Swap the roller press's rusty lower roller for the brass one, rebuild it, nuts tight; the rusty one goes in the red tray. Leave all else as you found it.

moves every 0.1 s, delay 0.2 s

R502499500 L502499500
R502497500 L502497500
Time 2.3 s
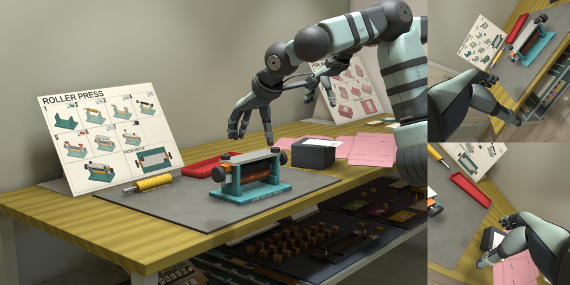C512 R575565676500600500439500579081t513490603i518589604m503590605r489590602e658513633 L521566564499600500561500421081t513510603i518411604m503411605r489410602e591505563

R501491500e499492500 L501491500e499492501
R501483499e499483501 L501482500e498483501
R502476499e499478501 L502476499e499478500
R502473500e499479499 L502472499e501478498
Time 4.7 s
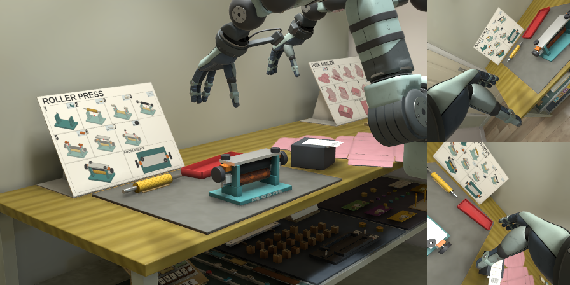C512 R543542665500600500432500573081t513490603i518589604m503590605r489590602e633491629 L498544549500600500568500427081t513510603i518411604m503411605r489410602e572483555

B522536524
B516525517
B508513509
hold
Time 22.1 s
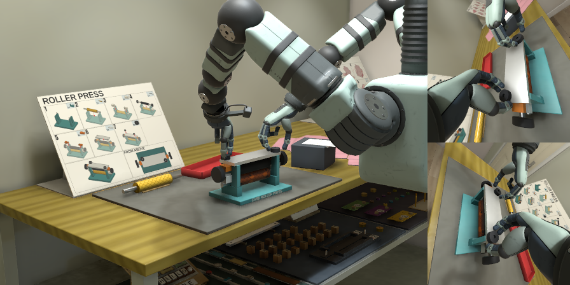C512 R541590646501600500400501508031t512517604i520561605m505561605r492534555e619495651 L507589627500600499472499404031t512483604i520439605m505439605r492466555e513505545

R500500500500554500500t500504500i500495500m500495500 L501501500500554499500t500496500i500506500m500505500
R500501500500555500500t500504500i500495500 L502501500500555499500t500496500m500505500
R500501499500554500500t500504500i500495500m500495500 L501500499500553500500t500496500i500505500m500505500
R501501499500548500500t500504500 L501500499499547500500t500496501i500500499m500501500
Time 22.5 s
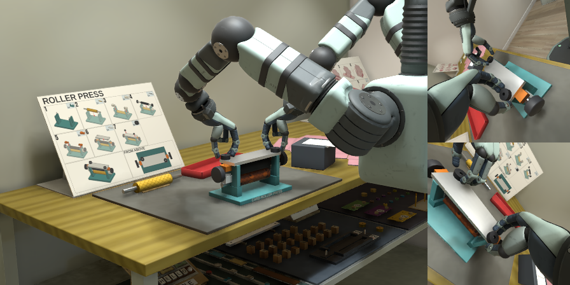C512 R541590646500600500435500576028t512519604i520559605m505559605r492534555e604493635 L506589628500600500411500453027t512481604i520441606m505441605r492466555e511515557

R502501499500514501500i500499500m500499500 L502500499499513500500t500497500
R502500499500474500500i499497499m500498499 L501500498499473500500i499504499m500503499
R503499498500452500500t501509497i499495498m500495498r500500498e531489533 L502498497500451501500t501493498i499508499m500506498r500500498
R502499499500446501500t502515495i498491497m500492497 L502499498500445501500t502487496i499510498m500509497
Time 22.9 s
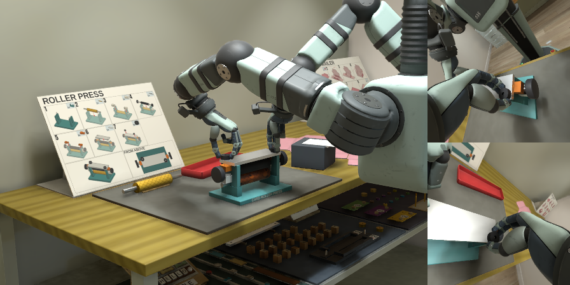C512 R540591646500600500486500599021t512522604i520555606m505556606r492534555e592496624 L506590628500600500400500508021t512477605i520443605m505444606r492466555e513525569

R501500499500444501500i498489497r500500497 L501499500500444501500t502485495m499510496r500500497e496474461
R501499499500446500500e540502539 L501499500500447500500t502484495i499508498m499511496
R501499499500447500500m500492497r500500498e535505531 L501499499500447501500t501488497i499506499m499508498r500500498
R501499499500447501500r500500498 L501499499500447501500t501489497i499505499m500507498r500500498
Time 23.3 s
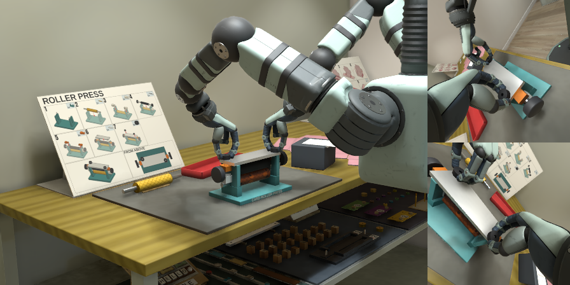C512 R541591646500600500422500563018t513525603i520556605m505555605r492534553e608493641 L507590627500600500423500436018t513476604i521446605m506445605r492466553e511512553

R501498499499446501500t501512496i499490497r500500498 L501499499500447501500t501488496i498506498m500508497r500500498
R501498499499444500500 L501500499500445501500t502488497r500500498
R501499499500444500500t501513496m500493497r500501498 L501500498500445501500t502487496r500500498
R501499499501444501500 L501499498500444501500t502486496m500509497r500499498
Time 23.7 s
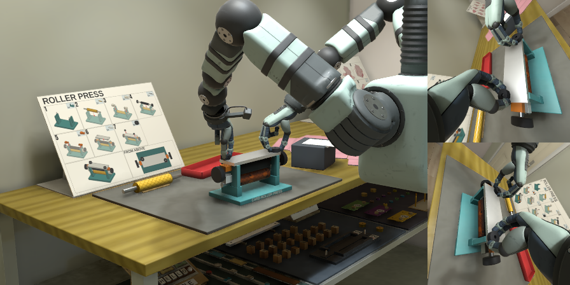C512 R541591646500600500401500489018t512524604i520555605m505555605r492534551e621498655 L507590627500600499492499400018t512476604i520447605m505445606r492466551e514504544

R501498499500444501500 L501499498500444501500t502484495i499508498m499510496
R501498499500444500500t501512497i499492498m500494498r500501498 L501499498500444501500t502486496i499508498m499509496r500499499
R501499499501446500500t500505499i499496499m500497499r500500499 L501499499500446500500t501494498i499504499m500504498
R501499499501449500500t500499500i499500500m500500499r500500501 L501499499500448500500t499500500i499500500m501500500r500501501
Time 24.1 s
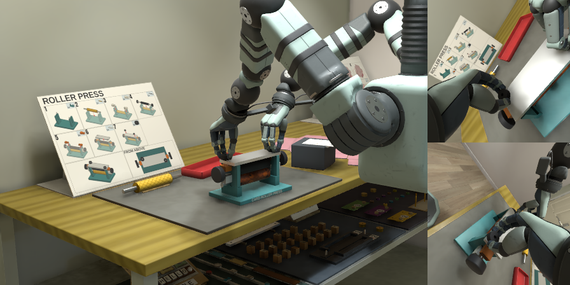C512 R541591646499600500442499419018t512524604i520555605m505555605r492535549e614505659 L507590628500600500567500426018t512476604i520446605m505445606r492465548e528496555

R501498499500480499500i499500500m500501500 L501498498500479500500t499501500i500499500m500499500
R501498499500521499500t500499500i500501500 L501498498500520500500m500499500
R502497498500546500500m500501500 L501498497500545500500t500501500i500499500m500499500
R502497497500554500500t500498500i500501500m500501500 L501498498500554500500t500501500i500498500m500498500e461498455
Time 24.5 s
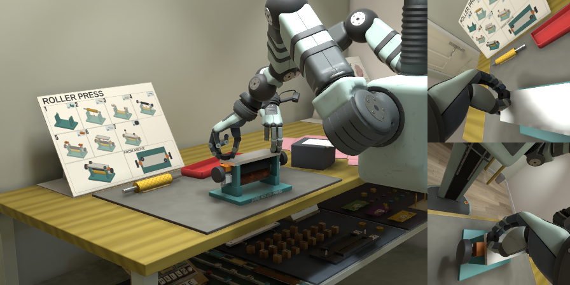C512 R541591646500600500500500400021t513523604i520557606m505556605r492535549e601510655 L507590628500600500598500478021t512477604i520445606m506443606r492466549e539499570

R501498498500556500500t500497500i500503500m500503500 L501499499500556499500t500504500i499496499m500496500
R500499499500556500500i500502500 L500500499500556499500t500503500m500496500
R500499499500555500500i500502500 L500499499501556499500
R501499499500555500500t500499500m500501500r500499503e507484487 L500499500501556499500t500501500i500499500r500500503
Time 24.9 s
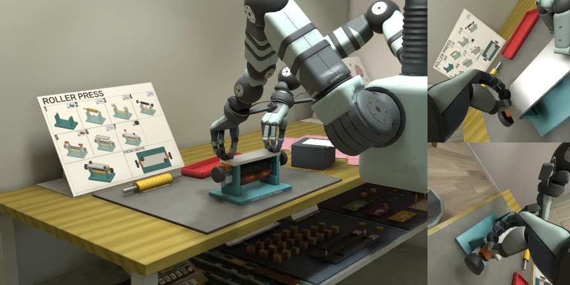C512 R541590646500600500432500427025t512521604i520558606m505558605r491535549e616504659 L507590627500600499558499419025t513479604i520442605m505441606r492466549e525497552

R501499499500554500500r500499504 L499499499501555500500m500500499r500500505
R500500500500554501500t500499501r500499504 L499500499501554500500t500501500m500501499
R500500499500553501500r500500503e471490472 L499500500500553500500r500500503
R500500499500553500500r500500502e464498472 L500499500500553500500r500500502
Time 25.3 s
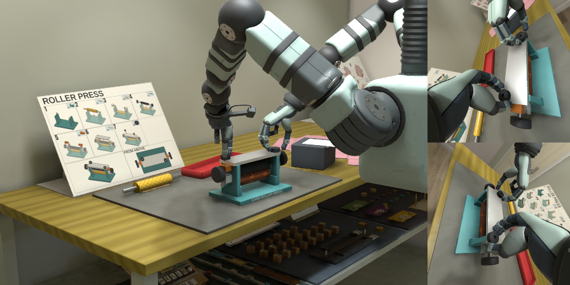C512 R541590646501600500400501500028t512519604i520560606m505560605r492534552e620496653 L507589627500600500479500402030t512481604i520439605m505438606r492466552e514504544

R500500500500553500500t500503500i500495500m500496500r500500502 L501500500500553499500t500497500i500502500m500503500
R500500500500554500500t500506500i500494500m500495500 L501500500500554499500t500496500i500504500m500505500r500500501
R500500499500555500500i500494500m500495500 L501500499500554500500t500496500
R501501499500554500500t501504499i499497499m500498499e460517469 L502501499500552500500t500496500i500504500m500505500
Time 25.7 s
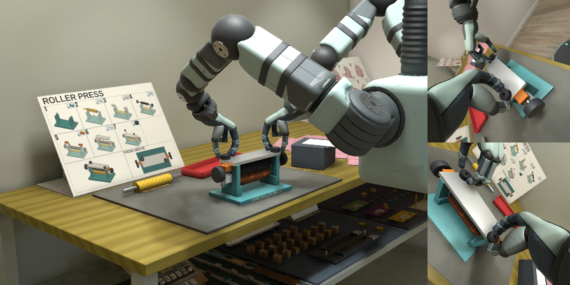C512 R541591646500600500429501571028t512519605i520559606m505559605r492534555e606493638 L506589628500600500416500446029t512481604i520440605m505440605r492466555e511514555

R501501499500529501500t502510497i499495498m500496498r500500498 L502501499499528500500t500501500i500499500m500501500
R502501499500488501500t502515495i499493497m500492496 L501500499499487500500t500497499i500501500m500502499
R503500499500458500500t502516495i499493498m500492497r500500497 L501498498500457501500t501491497i500505499m500504498r500500498
R503499499501447500500 L502498497500446501500t502485495i499508498m500507497
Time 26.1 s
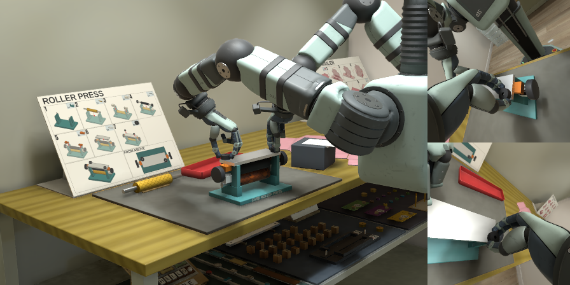C512 R540591646500600500488500599019t512524604i520554605m505556605r492534555e592497624 L506590628500600500401500510022t512477604i520442605m505444605r492466555e513525570

R502499500500445500500t499514496i499493498r500500498 L502499498500445500500t502486496r500500497
R502500500500446500500i499492498r500500498e542503547 L502499499500446500500t503486496i499507498m499508497e497477462
R502500500500447501500r500500498e537504536 L503499499499446500500t504486496r500500498
R501499500500447501500t499512496i499493498r500500498 L503498498499446500500r500500498
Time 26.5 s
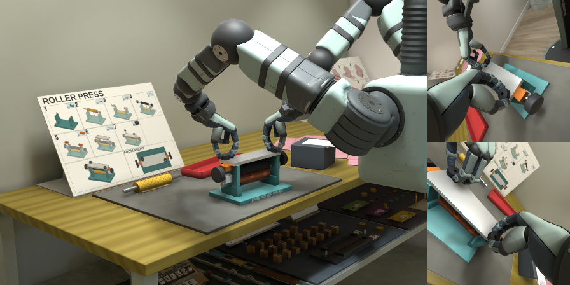C512 R541591645501600500427501568017t514525604i520555605m505556605r492534552e606493638 L506590627500600500418500443018t511475603i520444605m506445605r492466553e511513555

R501499500500446501500t500514495m500492497r500500498 L503499499500446501500m500507498r500500498
R501499501499445501500t500513496i499494498r500501498 L503499499500445501500
R501499501500444500500t500510497i499497499m500495498r500501498 L503499499500444501500r500500498
R500499500501445501500 L503499499500444500500
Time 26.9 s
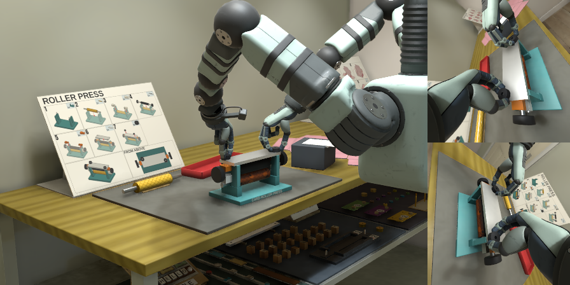C512 R541591645500600500400500497017t513524604i520553605m505555605r492534550e620497654 L506590627500600500483500402018t511475604i520444605m505446604r492466551e513505544

R500499500501444501500t499512497i499495499m500494498r500501499 L502499499500444501500
R500499500500445500500t499514496r500501499 L502499500500445501500r500499498
R500499500500445500500t499516495i499493498m500493498 L502498500500444501500
R499500500501447500500t499515495 L501498500500446501500
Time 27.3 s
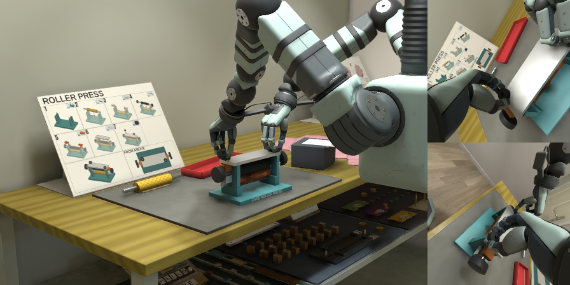C512 R541591646499600500435500424018t513524604i520554605m505555604r492535548e616505660 L507590627501600499560499420018t511475604i520444605m505445605r492466549e525497553

R499500499501456500500 L502498500501454502500
R499499499500476500500 L502498500501474502500t504485496r500499500
R500499498500493500500
R500499498
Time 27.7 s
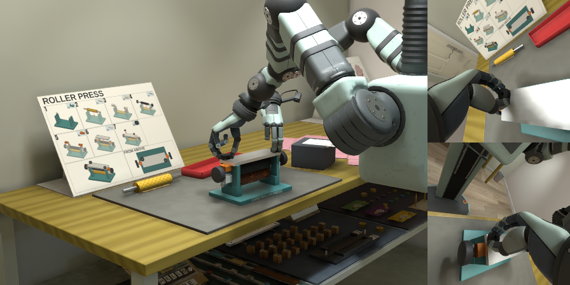C512 R541591646499600500505500400017t513525604i520554605m505556605r492536547e600511655 L507590627500600500599499483018t512475604i520444605m505445605r492465547e540499571

Rt499512496i499494498
Rt499507498i499497499m500496498 Lt503491497i499504499m500505498
Rt500501500i500499500m500499500 Lt500499500i500501500m500501500
R500499499501508500500t500500499i500501500m500501500 L500498500500508500500t500501500i500499500m500499500e492499494
R500499499501528500500t500500499m500501500 L500498499500527500500
